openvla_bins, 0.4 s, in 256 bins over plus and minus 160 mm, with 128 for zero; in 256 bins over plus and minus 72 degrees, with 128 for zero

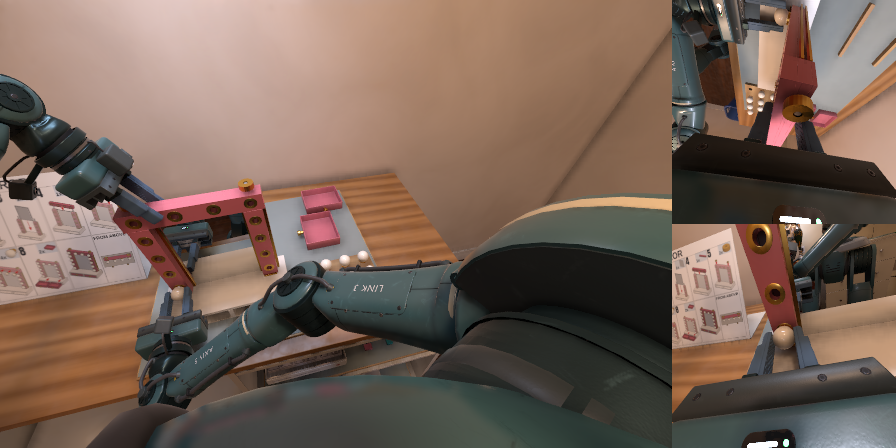R -350 160 585, -35 -58 73, 93 -24 26, 27. L -324 -27 472, 41 56 72, -29 -67 68, 31. Base. Head -35 44. Camera 605, 0 -72 -69

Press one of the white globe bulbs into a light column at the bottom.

131 136 120 128 128 128 1 128 128 128 128 128 128 0 128 128 128 128 128
